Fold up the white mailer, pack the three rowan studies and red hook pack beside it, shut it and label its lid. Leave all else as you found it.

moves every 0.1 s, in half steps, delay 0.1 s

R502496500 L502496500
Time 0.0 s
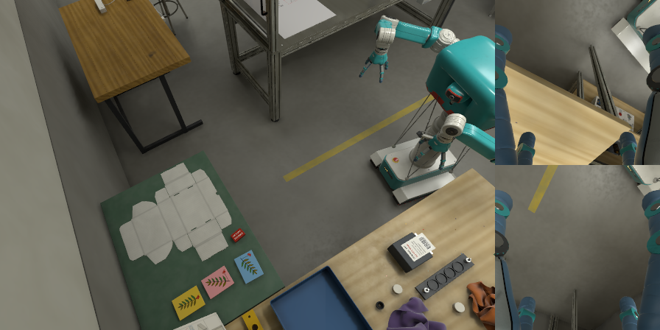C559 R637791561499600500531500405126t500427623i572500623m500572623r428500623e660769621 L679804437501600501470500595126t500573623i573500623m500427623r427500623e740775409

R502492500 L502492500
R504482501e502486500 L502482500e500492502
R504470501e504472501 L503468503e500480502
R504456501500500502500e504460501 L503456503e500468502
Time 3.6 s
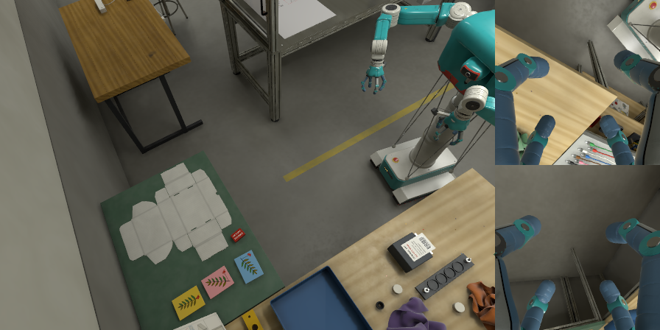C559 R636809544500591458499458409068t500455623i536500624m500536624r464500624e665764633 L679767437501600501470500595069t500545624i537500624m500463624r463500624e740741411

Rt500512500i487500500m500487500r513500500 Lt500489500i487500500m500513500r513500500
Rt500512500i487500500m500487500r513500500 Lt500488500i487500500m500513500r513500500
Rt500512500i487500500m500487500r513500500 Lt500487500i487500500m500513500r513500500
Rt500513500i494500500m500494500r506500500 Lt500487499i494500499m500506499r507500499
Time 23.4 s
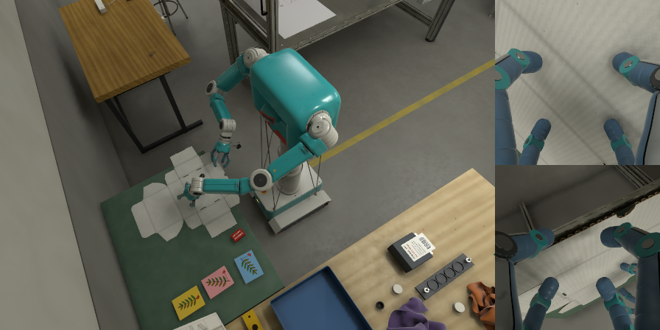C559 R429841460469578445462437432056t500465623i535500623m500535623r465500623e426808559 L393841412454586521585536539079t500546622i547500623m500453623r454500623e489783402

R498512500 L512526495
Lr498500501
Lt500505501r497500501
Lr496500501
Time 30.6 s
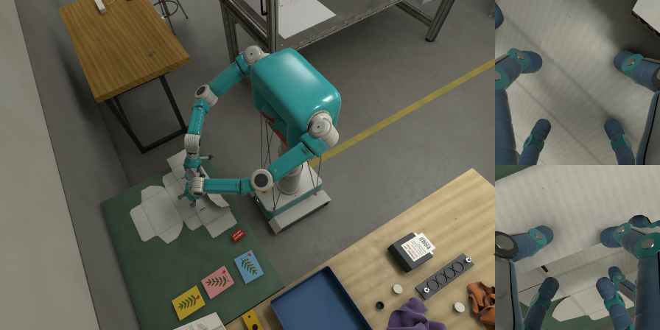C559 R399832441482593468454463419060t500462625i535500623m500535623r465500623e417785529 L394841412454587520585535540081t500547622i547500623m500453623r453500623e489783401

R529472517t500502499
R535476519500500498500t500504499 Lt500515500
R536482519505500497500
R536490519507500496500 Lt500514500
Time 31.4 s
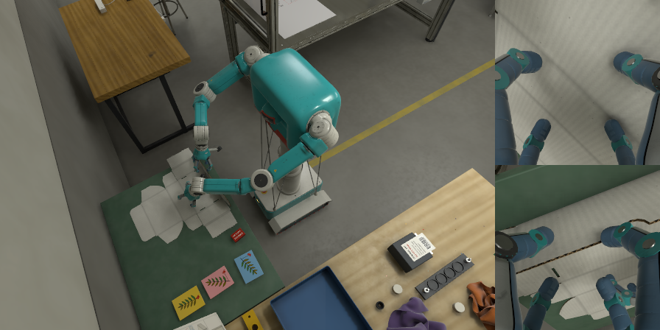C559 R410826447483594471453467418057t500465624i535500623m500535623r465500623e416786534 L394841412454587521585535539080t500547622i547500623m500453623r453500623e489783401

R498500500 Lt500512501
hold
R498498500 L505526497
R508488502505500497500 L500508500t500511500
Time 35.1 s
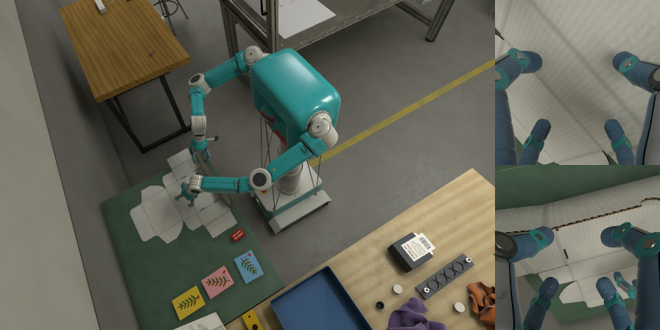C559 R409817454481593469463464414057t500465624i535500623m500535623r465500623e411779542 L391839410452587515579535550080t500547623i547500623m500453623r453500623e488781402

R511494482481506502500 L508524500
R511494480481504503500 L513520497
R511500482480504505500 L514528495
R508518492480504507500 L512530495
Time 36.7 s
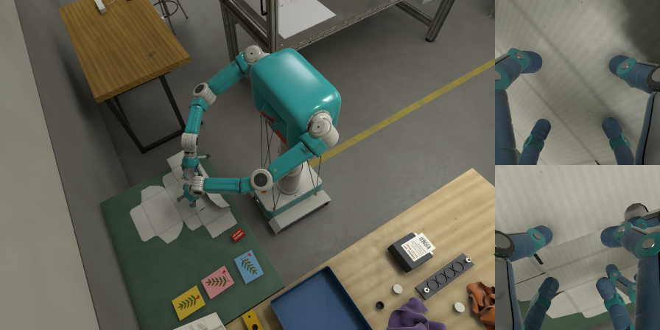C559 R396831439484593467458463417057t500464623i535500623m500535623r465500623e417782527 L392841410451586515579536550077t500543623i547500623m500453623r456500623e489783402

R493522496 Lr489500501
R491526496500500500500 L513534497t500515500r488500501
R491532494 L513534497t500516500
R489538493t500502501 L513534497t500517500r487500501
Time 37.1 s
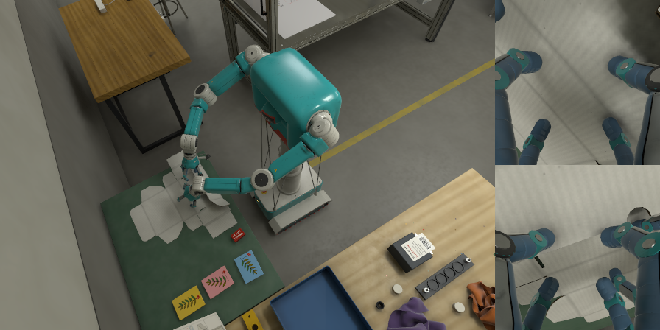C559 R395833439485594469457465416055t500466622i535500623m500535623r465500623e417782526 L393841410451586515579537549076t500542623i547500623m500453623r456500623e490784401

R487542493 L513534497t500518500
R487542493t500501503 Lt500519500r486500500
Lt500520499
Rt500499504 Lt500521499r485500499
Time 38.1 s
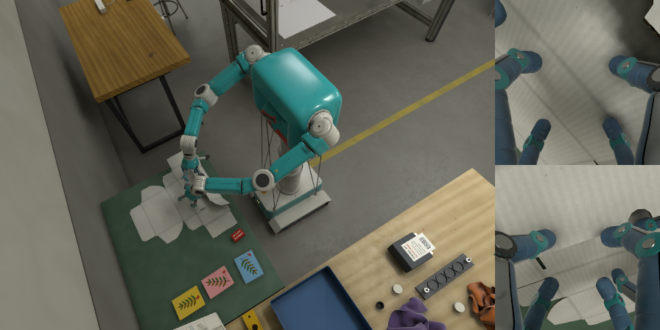C559 R395833439485594471457467416054t500467623i535500623m500535623r465500623e418782524 L394841411451586515579537549077t500543623i547500623m500453623r455500624e490784401

Rt500497503 Lr483500498
Lr482500498
Rt500497503
Rt500496503
Lr482500498
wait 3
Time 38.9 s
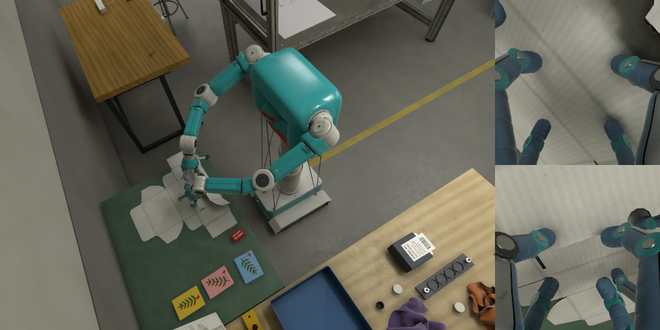C559 R395833439485595471457467416055t500466623i535500623m500535623r465500623e418782524 L394841411451586515579537549078t500545622i547500623m500453623r453500623e490784401

Rt500495502
R489544493
Lt500522499r483500499
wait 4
Rt500495503
Lt500521499
hold
hold
hold
Lr484500500
hold
Lt500520499
hold
hold
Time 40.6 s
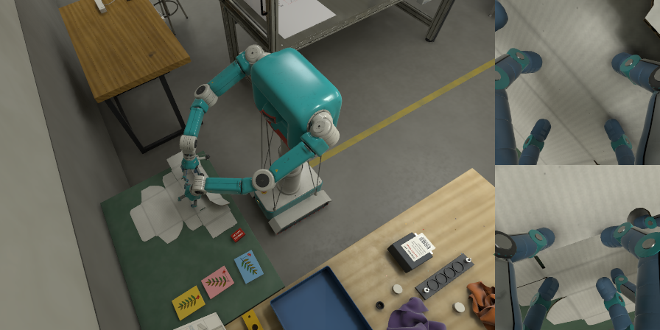C559 R395833439485594471457467416056t500466623i535500623m500535623r465500623e418782524 L394841411451586515579537549079t500546623i547500623m500453623r453500623e490784401

R494522499 L506534493
R501502502491500504500 Lt500519499
R508486508t500494503e485502535 L504534493t500518499r485500499
R519476515 L504532493
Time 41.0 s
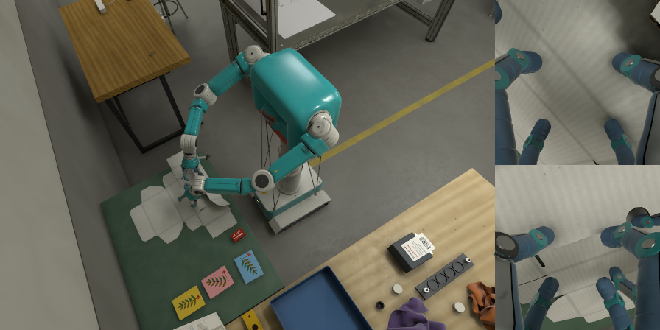C559 R396831440484594469458465416059t500462625i535500623m500535623r465500623e416782527 L393841410452587515579535550080t500546623i547500623m500453623r453500623e490784401

R528472519t500499501 L504532493t500517499
R536478523500500500500t500501500 L502532492
R537486524505500497500t500502499 L502530492t500516499
R537494524507500496500t500504498 L500530492
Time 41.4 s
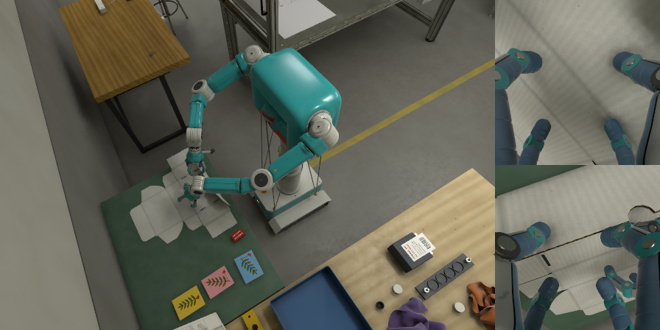C559 R404826445484594469458465416060t500461626i535500623m500535623r465500623e414781533 L393841410453587515579534550080t500547623i547500623m500453623r453500623e489783402

R534494521507500496500t500504497 Lt500515500
R529490517509500496500 L502528492t500514500
R515486508507500496500 L499516494t500513500
R504482499505500495500 L495502495t500512500
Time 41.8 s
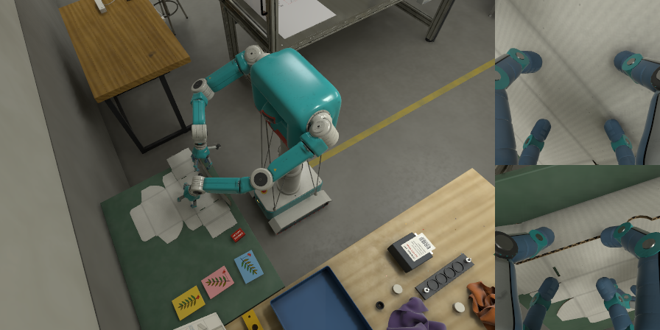C559 R411824449487596474457471415056t500465623i535500623m500535623r465500623e413781534 L393841410453587515579534550083t500549623i547500623m500453623r453500623e489783402

R500482498505500497500 L493490496t500510500
R502482499504500499500 L496482501t500505500e497488495
R502488500502500499500 L498482501t500495500r494500499
Lt500490500r508500500
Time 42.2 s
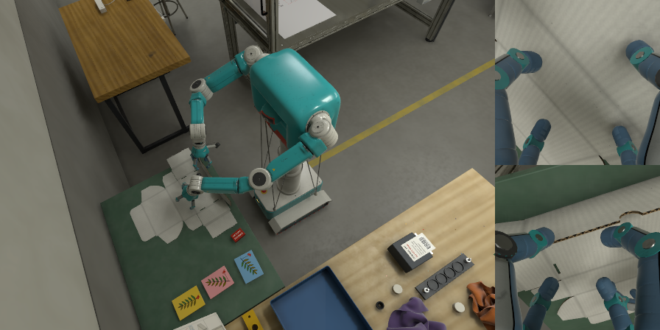C559 R411821448488597477456474414056t500465623i535500623m500535623r465500623e413779532 L391838409453587515579535550091t500558623i547500623m500453623r439500623e488780401

Lt500489500r513500500
Lr513500501
hold
hold
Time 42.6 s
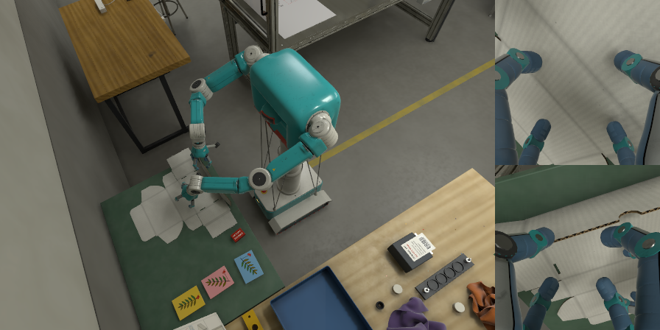C559 R410821448489597477456474414056t500465623i535500623m500535623r465500623e413779533 L391838410452587515579535550081t500547623i547500623m500453623r452500623e488780401

R503498503 Lr502500500
R505498503
hold
hold
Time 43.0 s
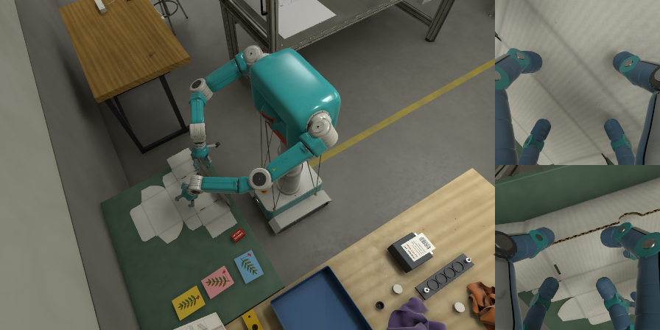C559 R411821449489597477456474414056t500465623i535500623m500535623r465500623e413779533 L391838410452587515579535550080t500547623i547500623m500453623r453500623e488781401

hold
R492494525506500499500t500504500i496500500m500495500r505500500 L520462493496514491500
R482488547512500501500t500505500i495500500 L544430482490530483500
R479484552514500501500i495500500m500495500r505500500 L562428472483544475500
R479484552515500499500t500505500i495500500m500495500r505500500 L577442470479552468500
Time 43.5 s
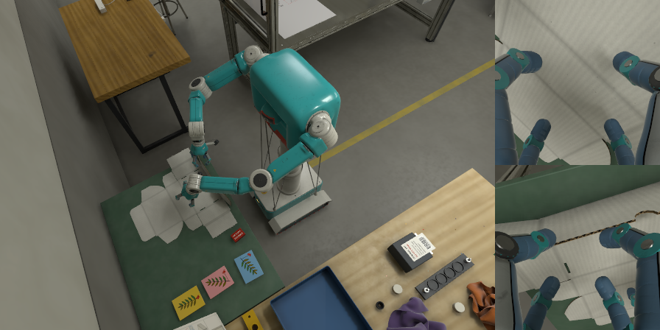C559 R408819455488598482456479413049t500469623i532500623m500531623r469500623e411777537 L397829407462591517589530535080t500547623i547500623m500453623r453500623e490775394

R476488550519496498500i495500499m500495499r505500499 L587452472476554465500
R475492545523490499500t500511496i484500494m500483494r517500494 L596462478476550465500
R475498533525482498500t500503499i495500499m500495499r505500499 L603476490473538469500e527474457
R478502521525476498500t500508497i488500496m500488496r512500496 L609490502470526472500
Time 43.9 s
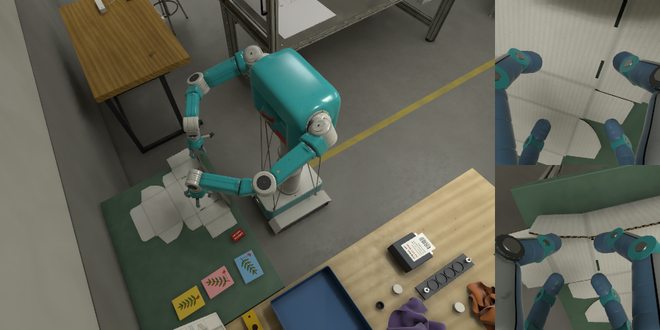C559 R403818466490599497461493408032t500476621i522500621m500521621r479500621e409773539 L417820402491599509599509496080t500547623i547500623m500453623r453500623e494768386

R480506516528474496500t500496502i506500503m500507503r493500503 L611498509467520473500
R480506514525476498500t500496502 L603500509471518474500
R490502508515486499500i508500503 L565500505483512484500
R497500503506494499500 L526498504493504494500
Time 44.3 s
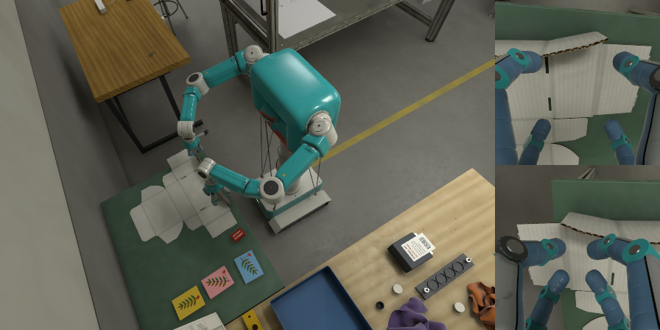C559 R398819469491599513478511403035t500475623i524500622m500524623r476500623e410770534 L440820403509599487598489481080t500547623i547500623m500453623r453500623e500766379

hold
R502498500
hold
hold
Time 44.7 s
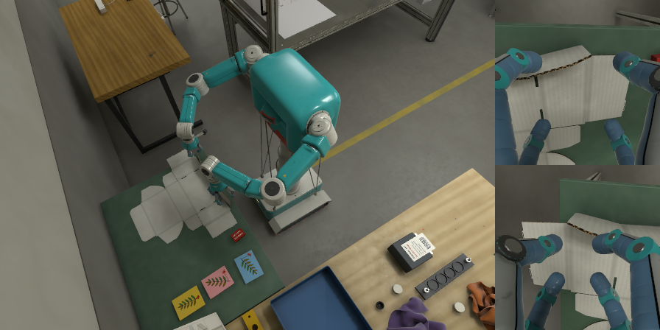C559 R398820469491598515479513403039t500474623i526500623m500526623r474500623e410770534 L441820403510598486597488481080t500547623i547500623m500453623r453500623e500766379

R502496500
hold
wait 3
R510512509494518507500t500505500i495500500m500495500r505500500 L513514505497484505500t500495500i495500500m500505500r505500500
R519528517491532512500 L524530510493468513500
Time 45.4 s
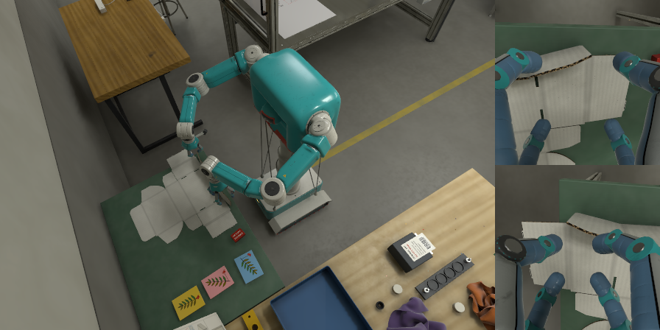C559 R399821470490599514474511404038t500474623i526500623m500526623r474500623e410771535 L442822403509598485598489485079t500546623i546500623m500454623r454500623e501767379

R517534516491528510500t500505500i495500500m500495500r505500500e498522524 L523536508495470511500t500495500i495500500m500505500r505500500
R510532511494518507500t500505500i495500500m500495500r505500500 L514532501498482508500t500495500i495500500m500505500r505500500
R502530509t500505500i495500500m500495500r505500500 L509530498499492504500t500495500i495500500m500505500r505500500
R499526506t500505500i495500500m500495500r505500500 L505526497t500495500i495500500m500505500r505500500
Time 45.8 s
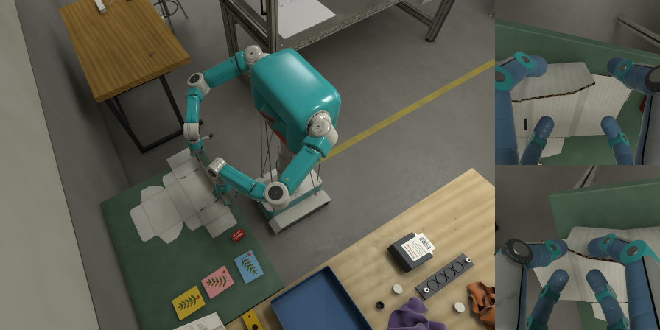C559 R401828472486598511459505409025t500481623i520500623m500520623r480500623e410776539 L445829404505599484600495501067t500540623i540500623m500460623r460500623e504772377

R497524505t500505500i495500500m500494500r506500500 L503524497t500495500i495500500m500505500r505500500
R499524504t500505500i495500500m500494500r506500500 L503522495t500495500i495500500m500505500r505500500
R501514502t500505500i495500500m500494500r506500500 L503514497t500495500i495500500m500505500r505500500
Rt500505500i495500500m500494500r506500500 Lt500495500i495500500m500505500r505500500
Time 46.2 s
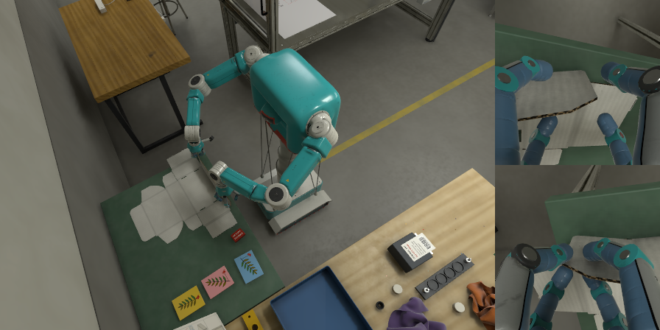C559 R400833473486598511459505409013t500487623i514500623m500514624r486500624e411778539 L445834403506598484600494501056t500534623i535500623m500465623r465500623e505775378

Rt500505500i494500500m500494500r506500500 Lt500495500i495500500m500505500r505500500
Rt500505500i494500500m500494500r506500500 Lt500495500i495500500m500505500r505500500
Rt500501500i494500500m500493499r507500499 Lt500495500i495500500m500505500r505500500
Rt500502499i497500499m500496498r504500498 Lt500495500i495500500m500505500r505500500
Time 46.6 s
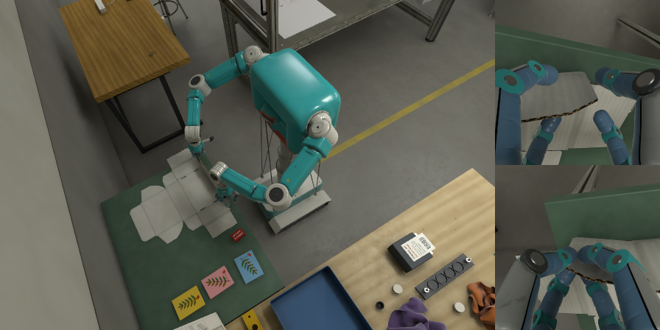C559 R400833473486598511459505409006t500490624i510500624m500509625r490500625e411778539 L445835403506598484600495501044t500528623i530500623m500470623r471500623e505775378

Rt500512492i483500489m500482488r518500488 Lt500495500i495500500m500505500r505500500
Rt500522485i471500476m500471476r530500476 Lt500495500i495500500m500505500r505500500
Rt500527479i465500466m500464466r536500466 Lt500495500i495500500m500505500r505500500
Rt500525481i466500469m500466468r534500468 Lt500495500i495500500m500505500r505500500
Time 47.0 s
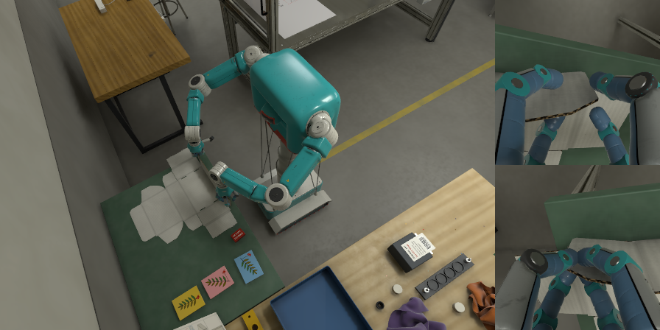C559 R400833473486598511459505409001t500493622i508500623m500507623r493500623e411778539 L445835403506598484600495501033t500522623i524500623m500476623r476500623e505775378

Lt500495500i495500500m500505500r505500500
Lt500495500i495500500m500505500r506500500
Lt500495500i495500500m500505500r506500500
Lt500495500i495500500m500505500r506500500
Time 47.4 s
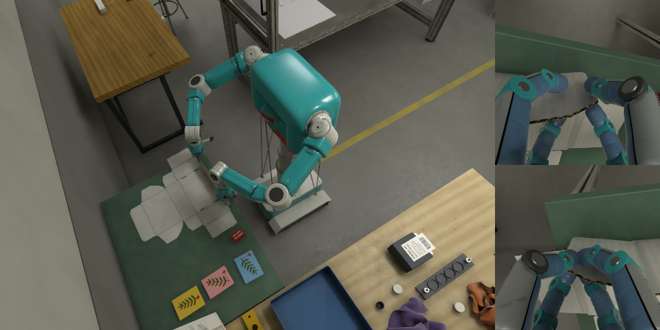C559 R400833473486598511459505409001t500493622i508500623m500507623r493500623e411778539 L445835403506598484600495501022t500516623i519500623m500481623r482500624e505775378

Lt500495500i495500500m500505500r506500500
Lt500495500i495500500m500505500r506500500
Lt500495500i495500500m500505500r506500500
R496496499502490500500 L496496499498510500500t500495500i494500500m500506500r506500500
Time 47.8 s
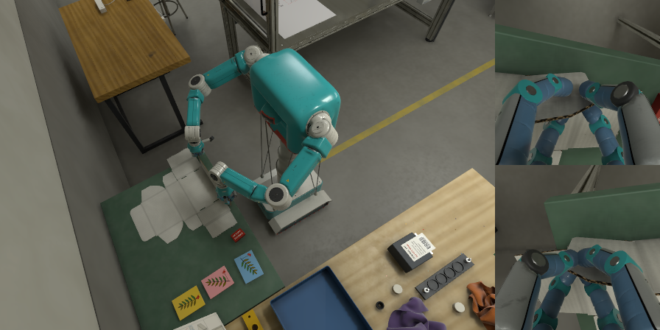C559 R400833473486598511459505409001t500493622i508500623m500507623r493500623e411778539 L445835403506598484600495501011t500510623i514500623m500486623r488500624e505775378

R489496493502474499500 L491496494499526498500t500495500i494500500m500506500r506500500
R486496490502464499500 L486496490499536496500t500500499i494500500m500506500r501500499
R486496490504462499500 L484496490499540496500t500501499i494500499m500501499
R488496491504462499500 L485496492499540496500t500492496i491500495m500510495r512500494e491484502
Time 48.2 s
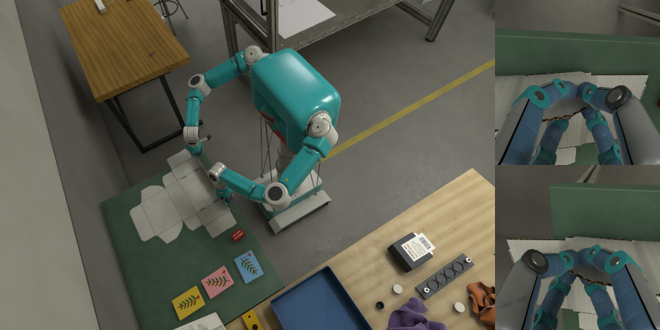C559 R397833471484598510482507402001t500493622i508500623m500507623r493500623e411776538 L442834401504598482597492477007t500510624i509500624m500490624r490500624e504773378

R488496489502462499500 L485496492499538496500t500480489i478500484m500523484r526500484
R488496489502462499500 L485496494499540498500t500472481i468500472m500534472r535500472
R489496487504462499500 L484496496500540498500t500472478i466500468m500536467r536500468
R491496485502456499500 L482496498501544496500i467500469m500535468
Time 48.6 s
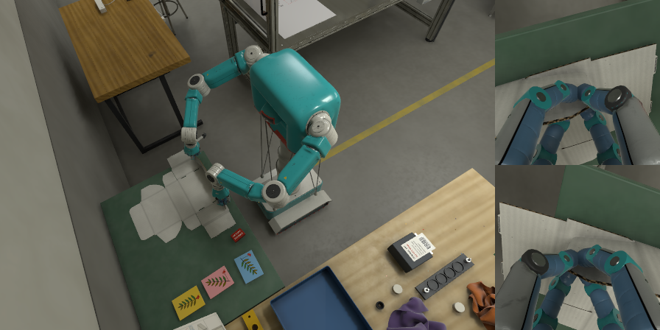C559 R394833469483598508510510401001t500493622i508500623m500507623r493500623e410774536 L439834399501598481586490449002t500507623i507500623m500492623r493500623e502771379

R494496482502450499500 L479496501501552496500t500474479
R500498482502442499500 L482496508501560496500
R511498482502436499500 L486496513499566496500
R522496485502434499500 L495496521499568498500
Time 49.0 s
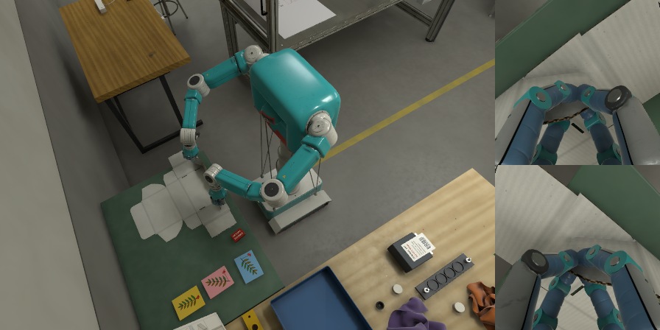C559 R393833465482598503550512414001t500493622i508500623m500507623r493500623e410773535 L435834400496598482556487418002t500507623i507500623m500492623r493500623e501769379

R532496487502434500500 L501496529500568500500
R540496489500434500500e495492511 L506496532500568500500
R546496491500434500500e495490511 L510496535498570500500
R549496493500434500500 L513496540498570500500r534501469
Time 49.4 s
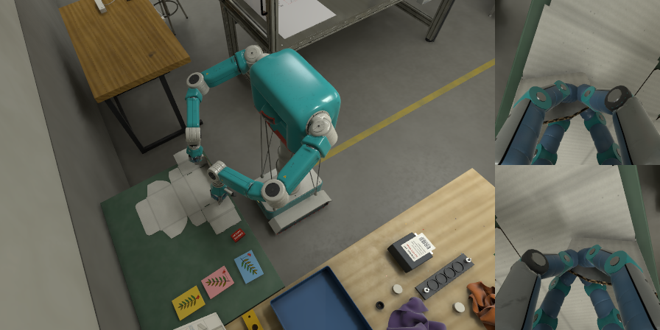C559 R401833462482598494586513450001t500493622i508500623m500507623r493500623e409771537 L435834406487598486507487401001t500507623i507500623m500492623r493500623e502768378

R552496496500434500500 L516496543499568498500
R554498497501436494500 L518498544503566497500
R550498496505438487500 L518496544508564492500
R547496495505440479500 L517498539514562485500
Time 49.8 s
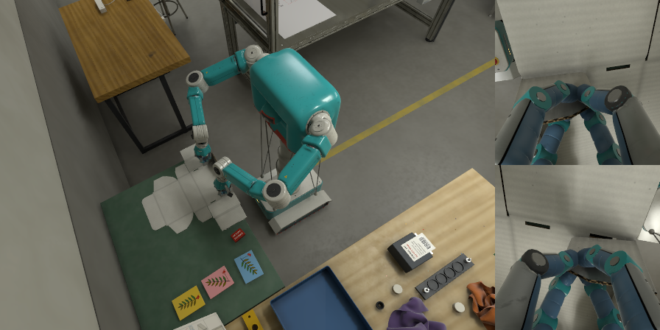C559 R412833461491599489600509497001t500493622i508500623m500507623r493500623e409771538 L439834416485599496457490410001t500507623i507500623m500492623r493500623e503767377

R541496493505442472500 L514498536519560480500
R534498494504444468500 L510498535524560479500
R531498491503446464500 L508498533529560480500
R529498491499446461500 L507500531533556481500
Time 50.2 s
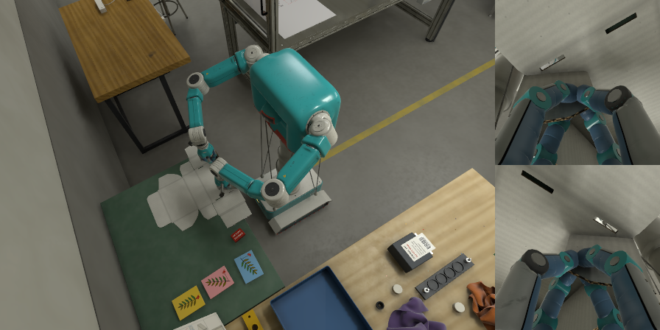C559 R420833460518598494591486538000t500494622i508500623m500507623r493500623e410772535 L441834423501599516422511438001t500506623i507500623m500492623r493500623e501769379

R530500489495448460500t500522483i466500468r534500469 L505502530537554482500i467501468r534501470
R525502490491452461500 L507502531541552485500
R525502492489458462500 L509504531540546489500t500474480i467501469m500536466r535501469
R524502494485462468500t500523482m500464466r536500466 L513504532536546494500
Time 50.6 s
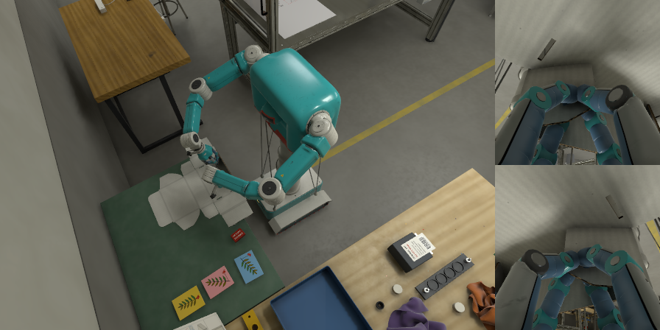C559 R426833459544590501564468569002t500494621i508500623m500509624r491500624e414777529 L442834428520591537408530475004t500507622i507500622m500490624r492500624e498774384

R526502496481460475500 L515504532534546502500
R522502495481470483500 L515502530528538505500r538500465
Ri466500469
hold
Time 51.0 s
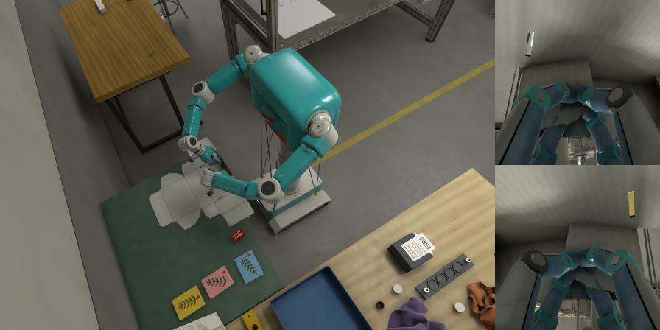C559 R429833459552585503546468583003t500494621i508500622m500510625r491500624e415779528 L444834431526586543404529499005t500507622i507500622m500489625r491500625e498777386

hold
hold
hold
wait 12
R502498492502510500500 L498500508499492496500e495496503
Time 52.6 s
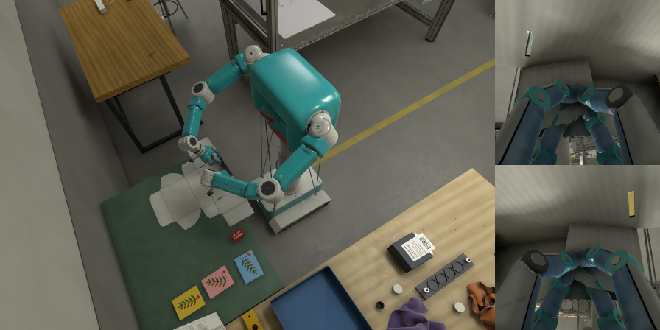C559 R429833459552585503546468583003t500494621i508500622m500510625r491500624e415779528 L444834431526586543404530499005t500507622i507500622m500489625r491500625e498777386

R490498491514534510500e494488501 L492500498486470490500e494486499
R482498491515548522500 L488500489475454494500
R478496497512552534500 L488498481464448504500
R478496505509554537500 L494500476462444511500t500477482r539500463
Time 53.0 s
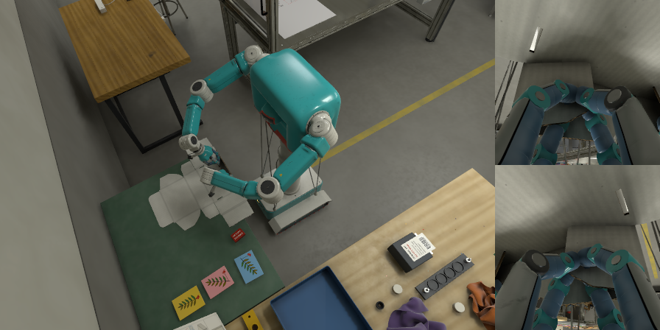C559 R425833458540592499569470566000t500495621i509500622m500509624r491500624e412775531 L442834429519591536408530473001t500505621i507500622m500490624r491500625e498772383

R476498513507558537500 L498500473463440516500
R478500515504560536500 L501502471467440517500m500535467
R479498518500560535500m500465468r535500467 L502500474469440517500
R483496519496558532500 L506496477472440520500m500534469r537500465
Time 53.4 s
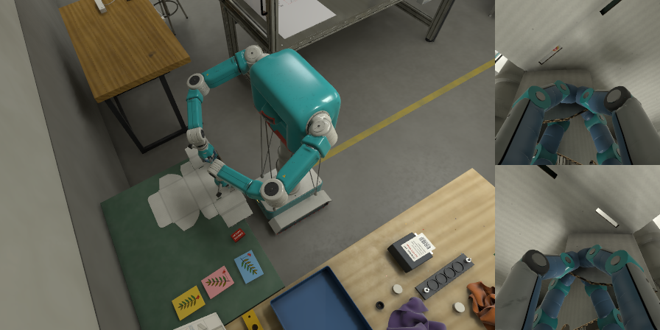C559 R420833460510599491595493530000t500494621i508500622m500507623r493500623e409771537 L441834423498599513426507433000t500505622i507500622m500492623r492500624e502767378

R485494519492558531500 L508496477475440525500
R485494521492560525500m500466469r534500468 L512496476482440522500
R486496523494562515500 L514496477490438514500e510498492
R491496518498548508500 L511498482496452507500
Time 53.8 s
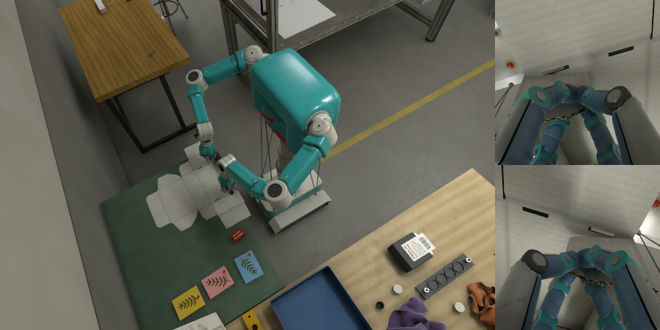C559 R415832464485598487598513485000t500494621i507500622m500507623r493500623e408771542 L443834417481598492464486408000t500506622i507500622m500492623r492500624e505766375

R496498507499522504500 L504498491498478501500
R500498502 Lt500475480i467500469m501533470
Rm500467470r534500469 L502498500500500500500
R502498500502500500500
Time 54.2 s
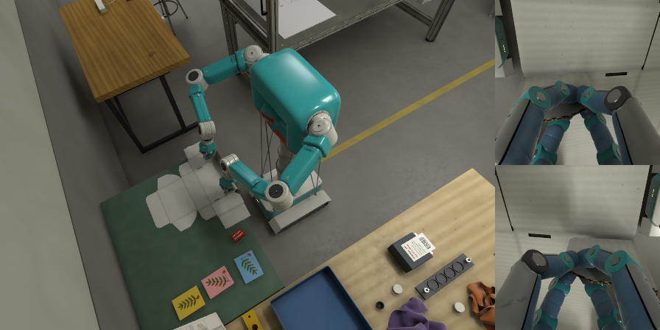C559 R414832466481598489594515470000t500494621i507500622m500507623r493500623e408771542 L444833415481598488479484403001t500506622i507500622m500492623r492500624e506766375

hold
Lm501533471
Rt500515490i477499484m500478485r523499484 L501498502498500500500t500484490i477500484m501522485r525500482
R501498502500502502500t500503499i496500498m500496498r504500498 Lt500497499i496500498m500504498r505500498
